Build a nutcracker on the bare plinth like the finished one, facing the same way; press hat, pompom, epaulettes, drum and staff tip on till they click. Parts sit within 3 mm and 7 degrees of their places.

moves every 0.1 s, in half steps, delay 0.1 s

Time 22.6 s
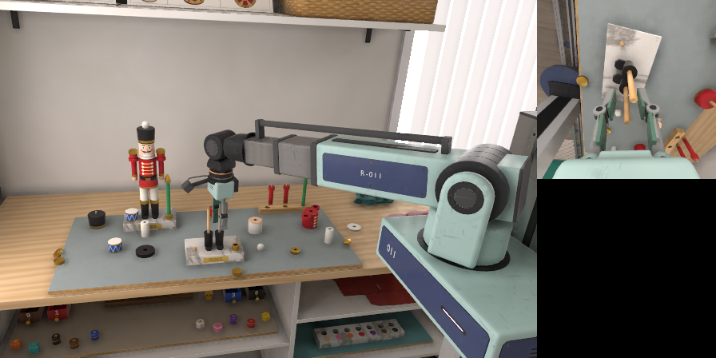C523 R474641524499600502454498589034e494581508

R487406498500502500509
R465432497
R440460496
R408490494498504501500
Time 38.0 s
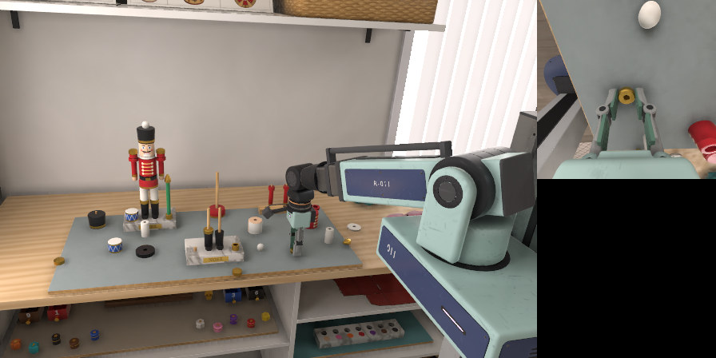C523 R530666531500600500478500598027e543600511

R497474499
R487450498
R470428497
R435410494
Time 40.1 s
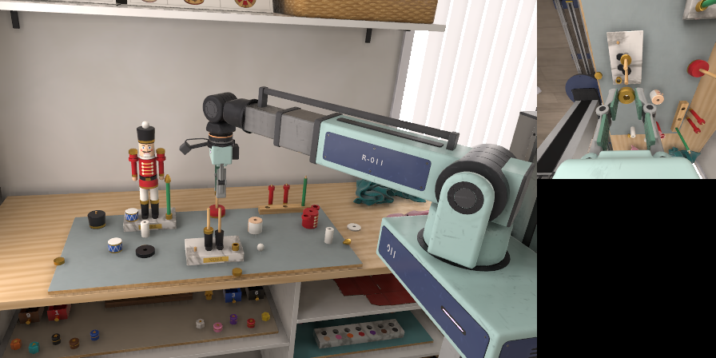C523 R474619524500600500477500597027e494562509

hold
R500510500
R500522500
R502540499
R502550499
R502548499
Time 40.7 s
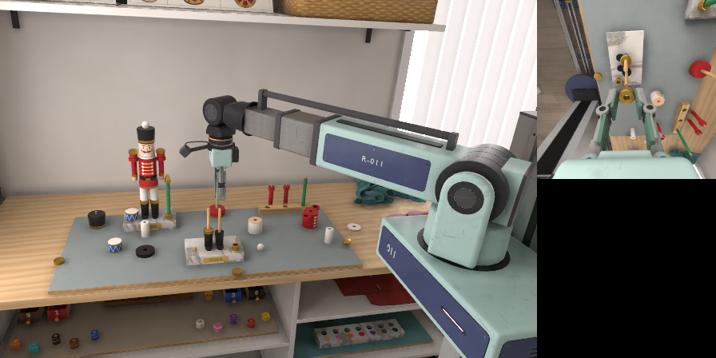C523 R474621524500600500477500597027e493565509

R500540500
R500534500
R500536500
R500554500
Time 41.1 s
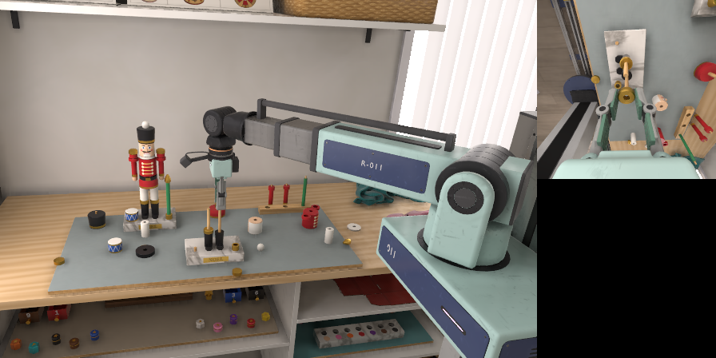C523 R474628524500600500477500597027e494571509

R500570500
R500582500
R500580500
R500566500
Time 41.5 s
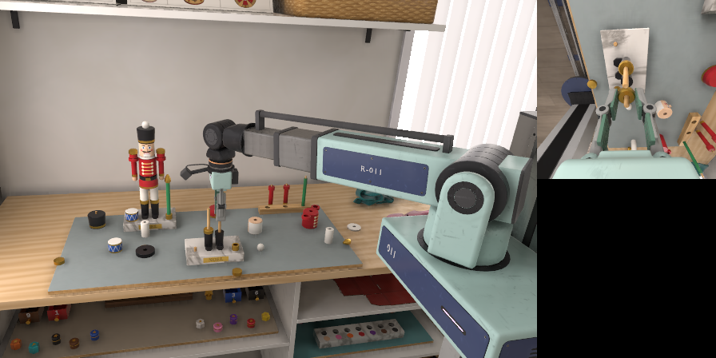C523 R474638524500600500477500597027e494579509

R500546500
R500526500
R500512500
hold
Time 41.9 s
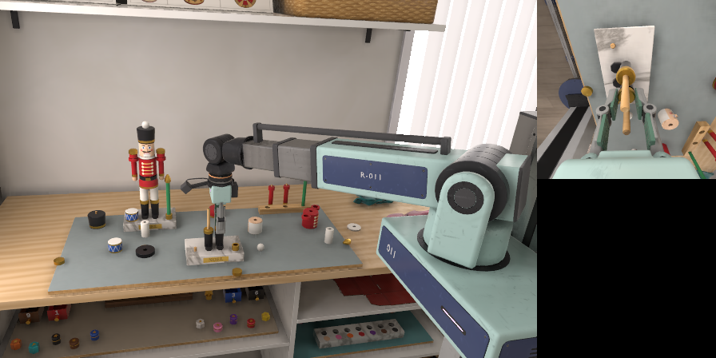C523 R474647524500600500477500597027e493586509

hold
hold
R500500500500500500510
hold
hold
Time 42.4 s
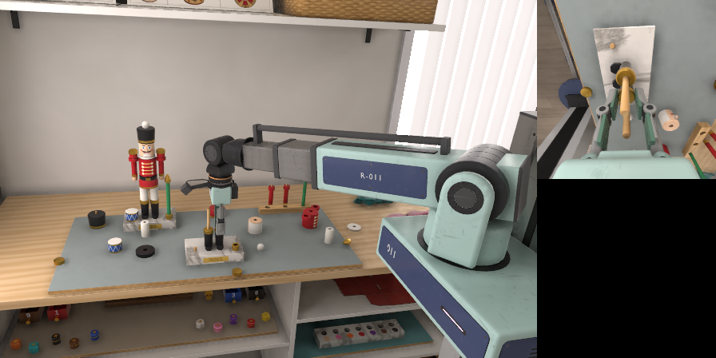C523 R474647524500600500477500597027e493587509

hold
hold
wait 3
R500490500
R500476500
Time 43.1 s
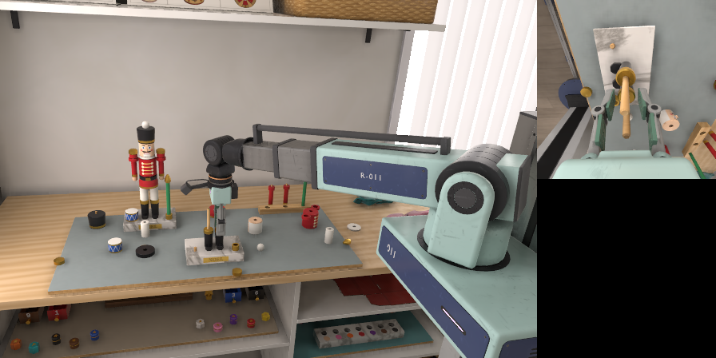C523 R474647524500600500477500597037e493586509

R500448500
R500424500
R500398500500498500500
R496386501500494500503
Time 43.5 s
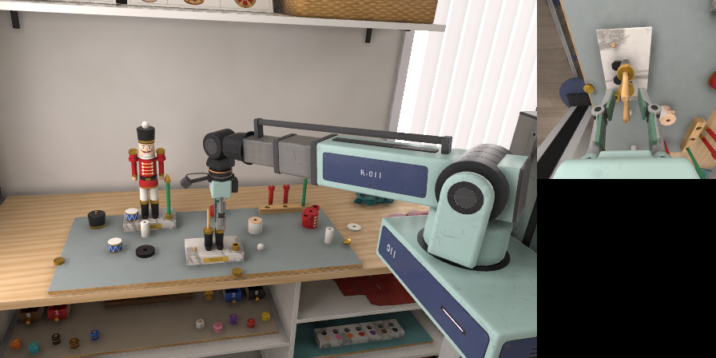C523 R474641524500600500477500597037e494581509

R487394504502488499500
R471412509504480499500
R447446517506470500500
R422476525508460499500
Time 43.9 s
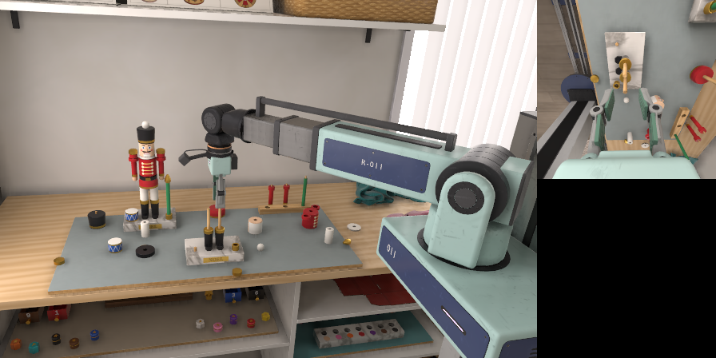C523 R472624525500600501472499596040e492567509

R406508533510448497500
R392530537513436496500
R388544537515428493500
R388550537515424493500
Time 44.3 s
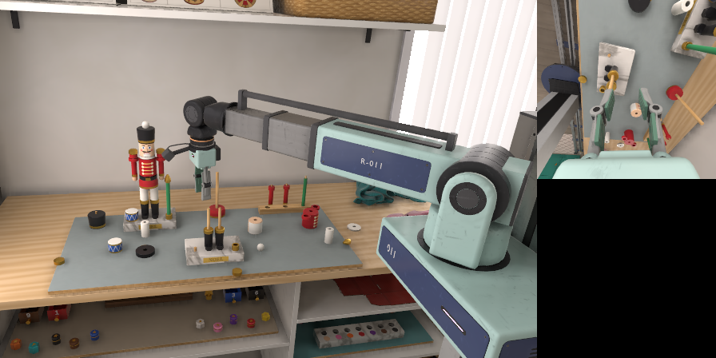C523 R459623529501600506449495586040e479566511

R390552536516422491500
R392552537515422489500
R390554538515422487500
R388554537515424487500
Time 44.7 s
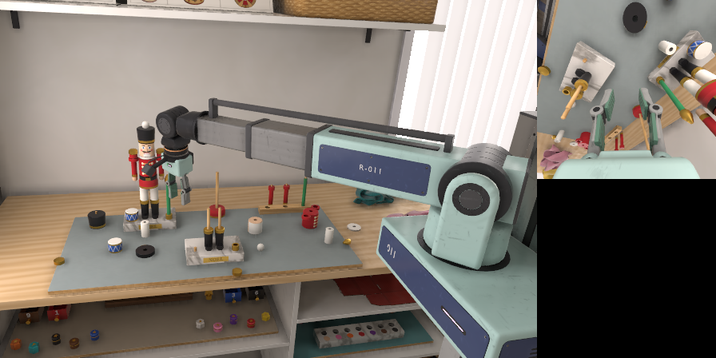C523 R442631535501599515418493557040e463574513

R392556535513430487500
R397558533511440488500
R414556528509452489500
R432554524508464491500
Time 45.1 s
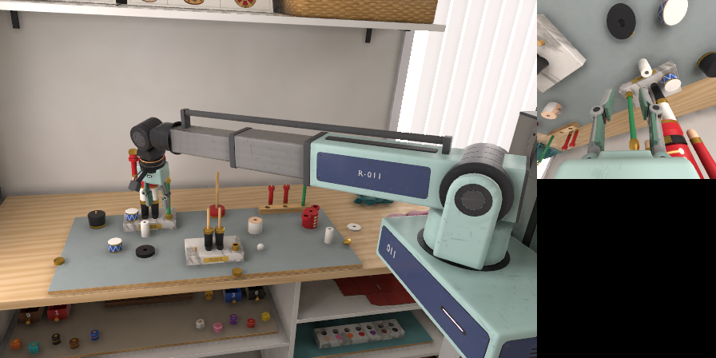C523 R425640540501598522402496522040e446582515

R456546514504476494500
R473536509503484497500
hold
R496512501
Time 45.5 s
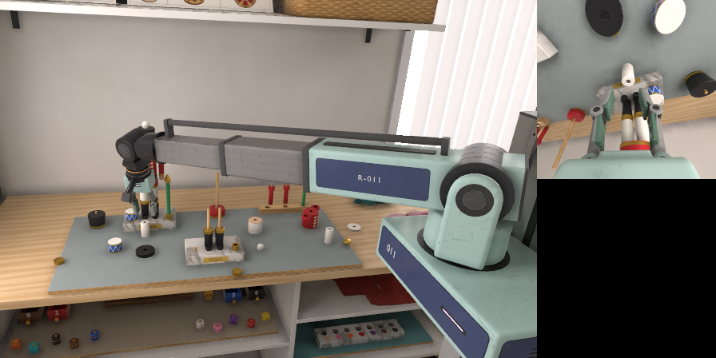C523 R416647543501597525400500505040e437589517

hold
hold
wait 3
R498510501
R498524501
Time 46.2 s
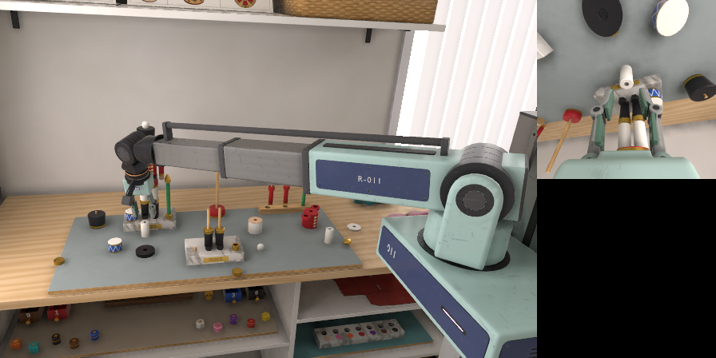C523 R415649543501597526400500504040e437590517

R498544501
R500556500501500502500
R500554500
R502544499
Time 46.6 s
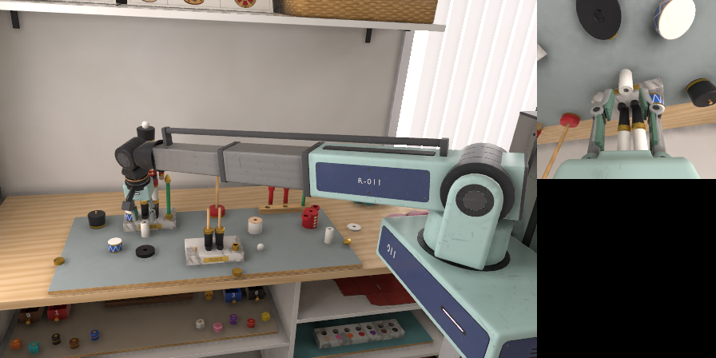C523 R415654544501597526400500504040e436595517

R500526500
R500514500
hold
hold
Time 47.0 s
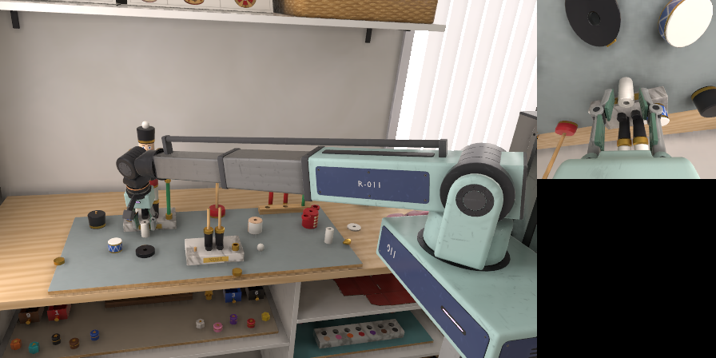C523 R415659544500597526400500504040e437600517

R500500500500500500460
hold
hold
hold
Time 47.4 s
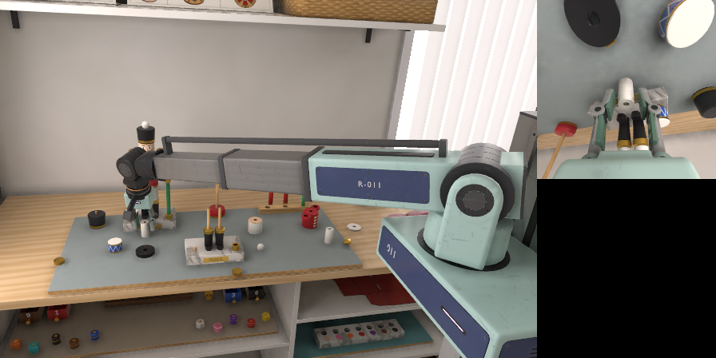C523 R415660544500597526400500504029e437600517

hold
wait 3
R500490500
R502478499500502500500
R511454496500508500500
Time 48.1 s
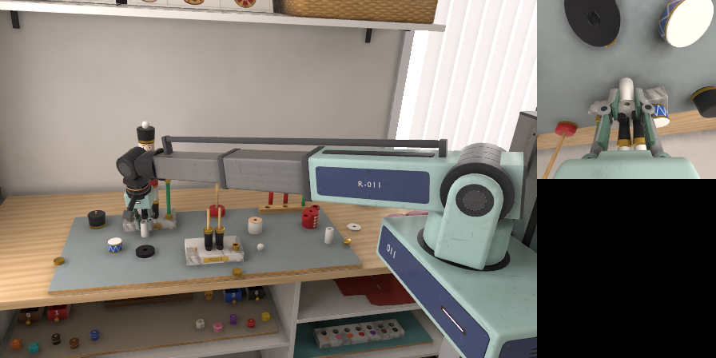C523 R415659544500597526400500504023e437600517

R524434490500514500500
R548416480500524500500
R574406468500534500500
R596406458500544500500
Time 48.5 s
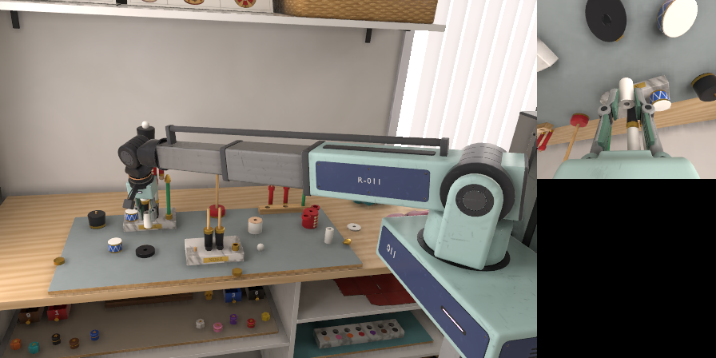C523 R420649542503597526401499512023e439592516

R609408454499550498500
R615412452499556498500
R617412451499558498500
R617412451500558500500
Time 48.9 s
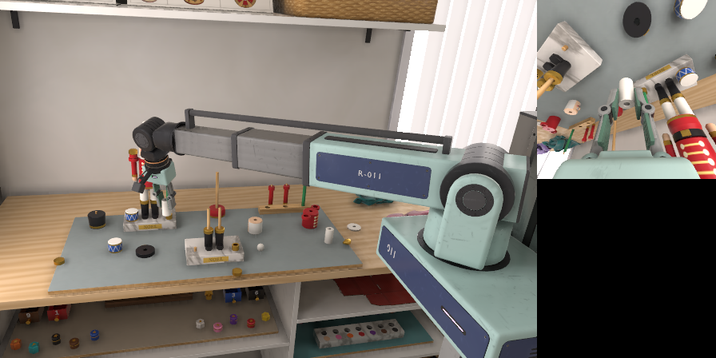C523 R436635535509597524408500538023e451579510

R616414450500556500500
R609420454499548498500
R601432456499540498500
R587448463499530498500
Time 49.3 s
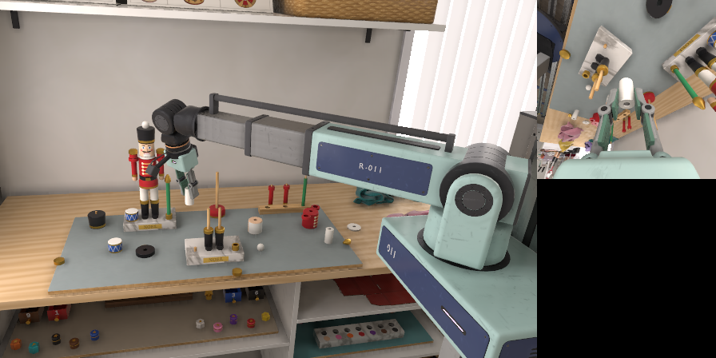C523 R454621527516597520422499563023e465567504

R572468468499522498500
R550488479500514500500
R529504486500510500500
hold
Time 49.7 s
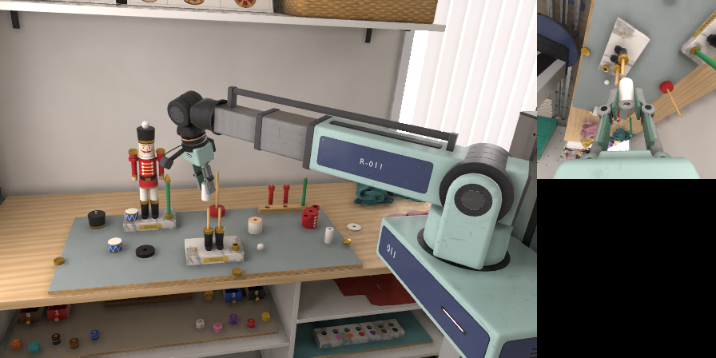C523 R465616523518597518430500572023e476562500

R506506498
R502504499
hold
hold
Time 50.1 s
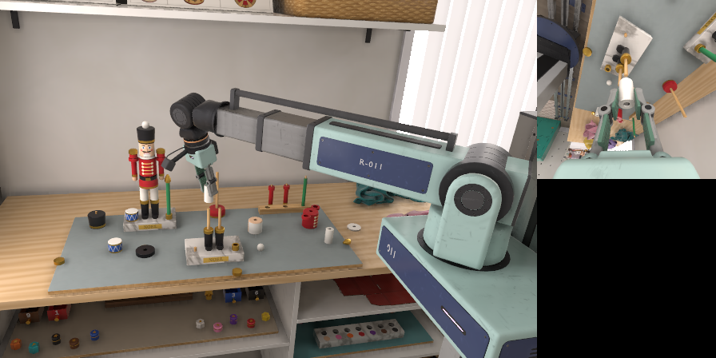C523 R466617522519597518432500573023e477563500

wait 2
R500508500
R499518498502500499500
R499528498
R499532498
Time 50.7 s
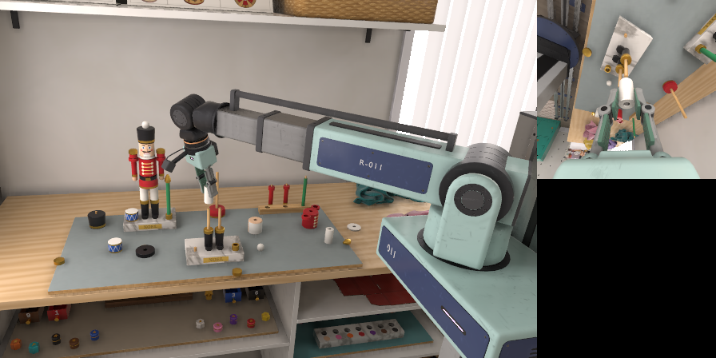C523 R466618522519597518432500573023e477564499

R500530500
R500530500
R500542500
R500556500
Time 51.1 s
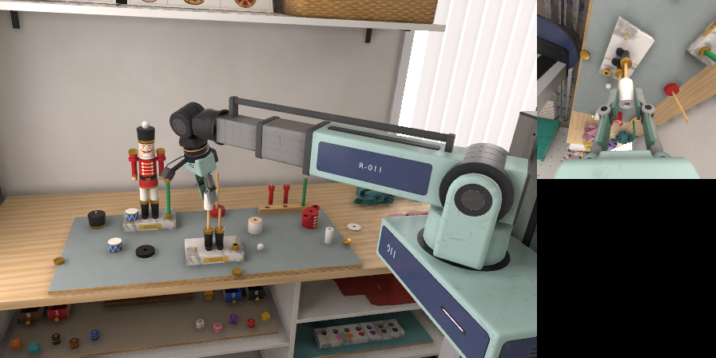C523 R466623522519596519432499573023e477568499

R500570500
R500574500
R500562500
R500546500
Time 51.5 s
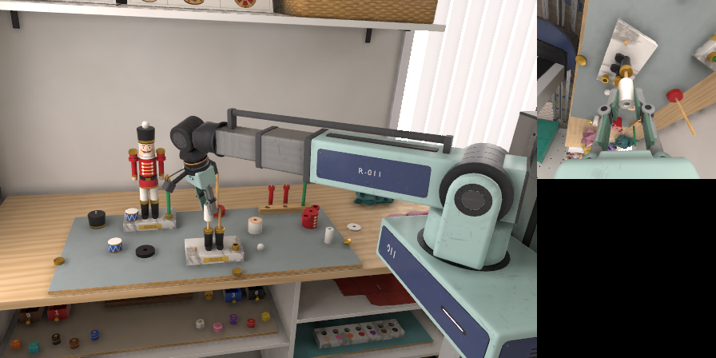C523 R466633522519596519432499573023e477576499

hold
R500512500
hold
hold
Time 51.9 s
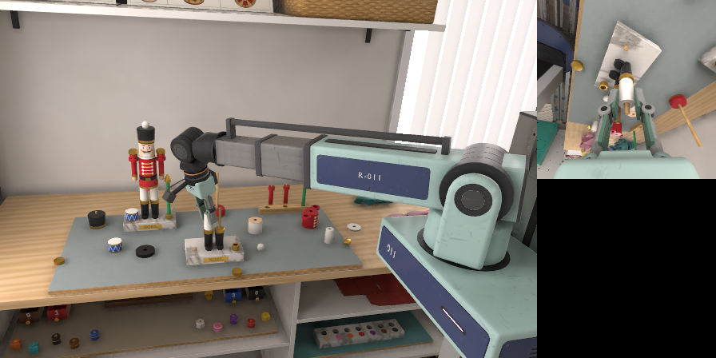C523 R466638522519596519432499573023e477581499

hold
R500500500500500500510
hold
hold
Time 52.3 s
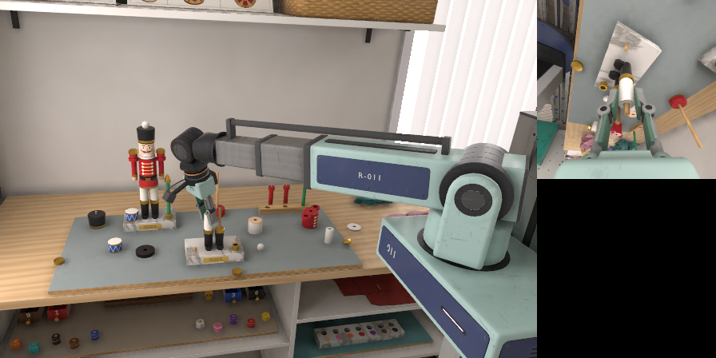C523 R466639522519596519432499573031e477581499

hold
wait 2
R500490500
R500476500
R500450500
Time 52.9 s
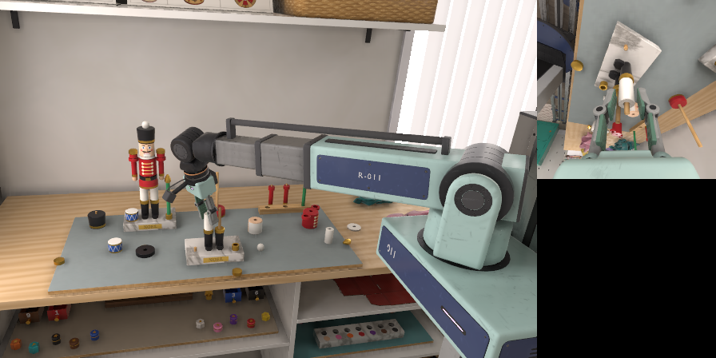C523 R466638522519596519432499573034e477581499

R502428499
R509420501
R521426506501500502506
R547448514499500503500
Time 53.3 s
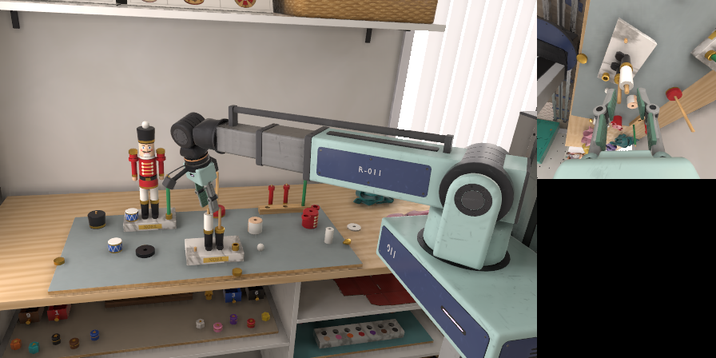C523 R467627522519596519432499573033e477573499

R574472522497500503500
R607500530496500506500
R632520537494500506500
R648534542492500509500
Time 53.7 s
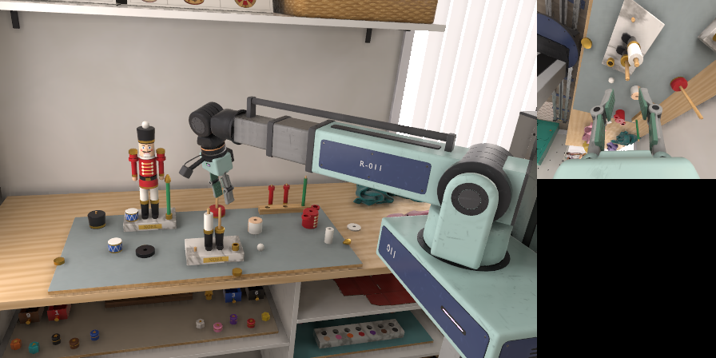C523 R478623526516597517432499573039e487567501

R658540545490500509500
R662542546489500510500
R664544545489500510500
R664542545489500510500
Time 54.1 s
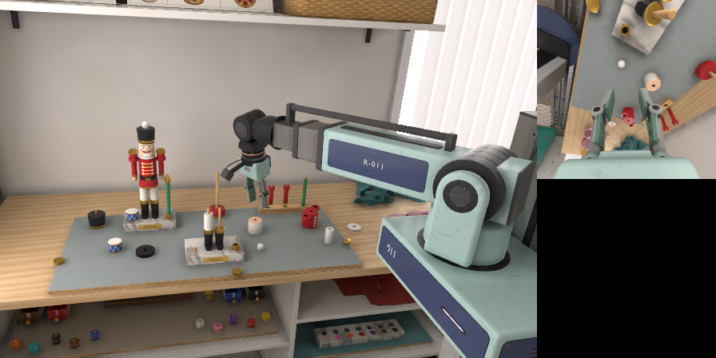C523 R503630533511599511432499573039e511572508

R664544545489500512500
R665544547490500509500
R665542547490500509500
R657542543492500509500
